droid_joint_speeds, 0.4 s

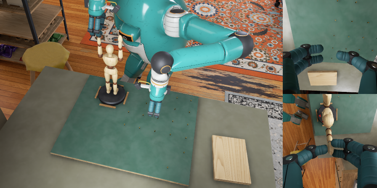R joints 153 32 -81 79 125 -96 52, 405 96 366, 5 2 -100, 86 51 5, 5, tips 0 -12 129, 12 10 130, -12 11 131. L joints 122 109 -89 114 -74 90 -119, 417 416 195, 0 0 -100, -86 -52 0, 24, tips 0 21 129, 12 -20 131, -12 -20 131. Torso joints 390. Base. Camera 940 777 990, -51 -42 -75, -68 73 5

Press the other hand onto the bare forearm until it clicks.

[-0.02, 0.00, 0.00, 0.06, -0.03, 0.04, 0.03, 1.00, 0.000, -0.001, 0.004, 0.000, 0.000, 0.000, 0.000, -0.002, -0.002, 0.00, 0.00, 0.00, 0.00, 0.00, 0.00, 0.00, 0.81, 0.000, 0.000, 0.000, 0.000, 0.000, 0.000, 0.000, 0.000, 0.000, 0.000, 0.000, 0.000, 0.000]
